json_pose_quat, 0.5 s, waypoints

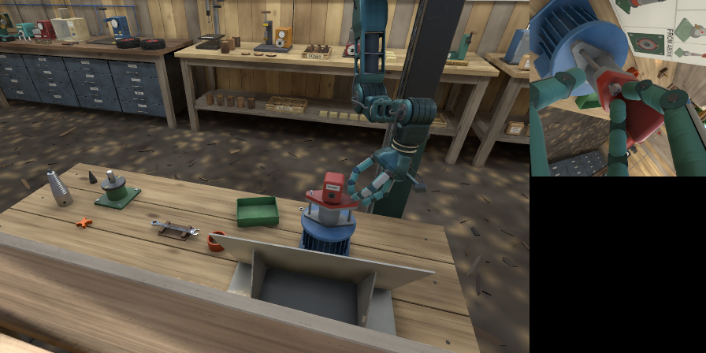R 18 415 215, 59 36 -72, 62 37 69, 33, tips 0 -46 152, 12 7 152, -12 7 153. Base. Camera 50 1076 692, 27 -78 -56, -95 -32 -1
{"arm": {"position": [0.018, 0.415, 0.215], "rotation": [0.183, 0.455, 0.808, 0.326], "gripper": 0.033, "thumb": [0.000, -0.046, 0.152], "index": [0.012, 0.007, 0.152], "middle": [-0.012, 0.007, 0.153]}, "base": [0.000, 0.000, 0.000]}

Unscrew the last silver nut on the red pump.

{"arm": {"position": [0.017, 0.425, 0.213], "rotation": [0.331, 0.821, 0.432, 0.173], "thumb": [0.000, -0.045, 0.152]}}
